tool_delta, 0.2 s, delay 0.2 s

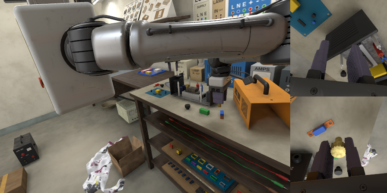R 265 293 585, 0 100 0, -68 0 -73, 22. L 147 233 983, 1 100 0, 98 0 -21, 32. Base. Camera 395, -6 37 93, 99 16 0

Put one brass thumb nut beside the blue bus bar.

R530528558500500536478 L445549503500499591500 B500500500
